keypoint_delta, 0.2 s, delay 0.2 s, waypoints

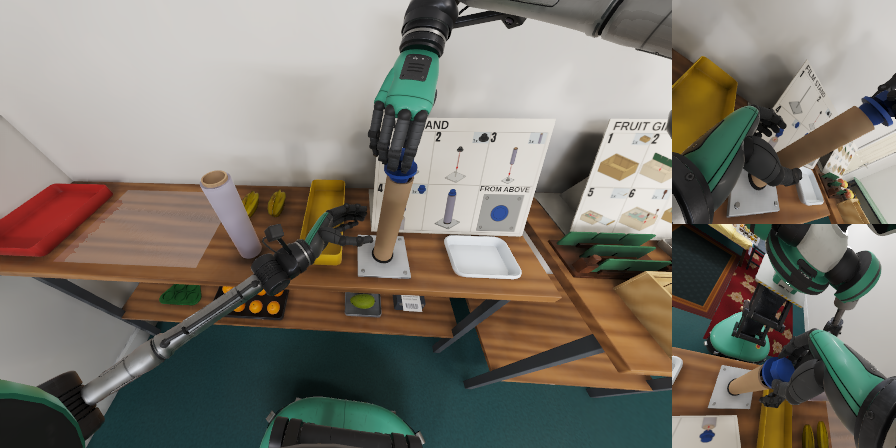R 110 202 332, 0 100 1, -37 1 -93, 33, tips 14 25 124, 22 72 126, 4 74 126, -12 65 122, -28 67 110. L 56 372 333, 100 0 5, 5 -1 -100, 70, tips 15 -5 124, 21 -89 125, 4 -90 125, -12 -90 122, -27 -90 109. Base. Head 6 39. Camera 504, -1 74 67, 100 2 0

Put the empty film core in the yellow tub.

R515459497494500485505499513t503530489i499482496m501489497l500500500 L542508502500501504500501495t500499500i500502500m500503500r500502500l500500501 B500500500
